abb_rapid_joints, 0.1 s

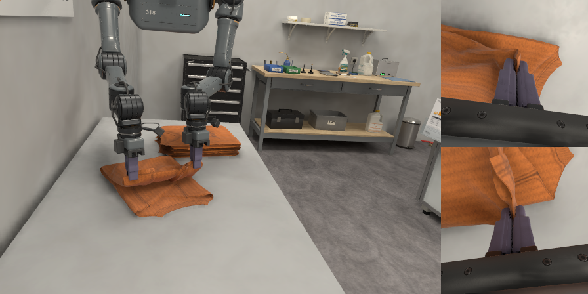R joints 26 -6 -13 58 -8 -79 87, 578 -97 893, 9 5 -99, 90 43 10, 6. L joints 12 -4 -27 79 36 -86 -73, 484 102 893, 9 4 -100, 90 43 9, 6. Torso joints 609. Base. Camera 1517 2 1344, -92 16 -35, 14 99 8
T_ROB_R: MoveAbsJ [26.2,-6.1,-12.5,58.2,-8.3,-79.3,86.8], vmax, fine, tool0;
T_ROB_R: g_MoveTo 6.4;
T_ROB_L: MoveAbsJ [11.7,-3.6,-27.2,78.5,36.2,-86.5,-73.4], vmax, fine, tool0;
T_ROB_L: g_MoveTo 6.0;
Set_torso [608.7];
Set_base [0.0,0.0,0.0];

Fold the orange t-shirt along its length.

T_ROB_R: MoveAbsJ [27.4,-6.2,-13.2,56.0,-7.8,-78.9,86.9], vmax, fine, tool0;
T_ROB_R: g_MoveTo 5.5;
T_ROB_L: MoveAbsJ [12.2,-4.0,-26.5,77.2,35.8,-86.2,-73.5], vmax, fine, tool0;
T_ROB_L: g_MoveTo 7.5;
Set_base [-0.1,0.0,0.0];
